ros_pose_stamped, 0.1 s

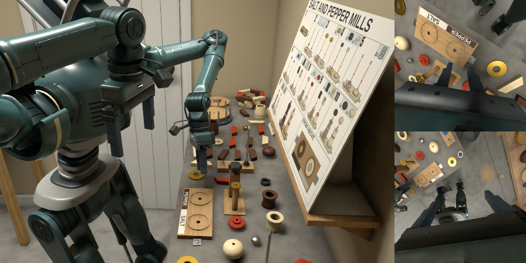R 300 -184 366, 0 0 -100, 0 -100 0, 110. L 323 139 96, 16 -25 -96, -54 79 -30, 36. Base. Camera 621 -661 662, -32 83 -45, 93 36 0
right_pose: {position: {x: 0.3004, y: -0.1843, z: 0.3662}, orientation: {x: -1.000, y: 0.000, z: 0.000, w: 0.001}}
right_gripper: {position: 0.1100}
left_pose: {position: {x: 0.3234, y: 0.1391, z: 0.0955}, orientation: {x: -0.289, y: 0.945, z: -0.144, w: 0.041}}
left_gripper: {position: 0.0363}
base: {forward: 0.0000, left: 0.0000, turn_left: 0.000}

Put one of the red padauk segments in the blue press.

right_pose: {position: {x: 0.3004, y: -0.1844, z: 0.3664}, orientation: {x: -1.000, y: 0.000, z: 0.000, w: 0.000}}
left_pose: {position: {x: 0.3362, y: 0.1932, z: 0.0944}, orientation: {x: -0.193, y: 0.969, z: -0.153, w: 0.029}}
base: {forward: -0.0002, left: 0.0000, turn_left: 0.000}
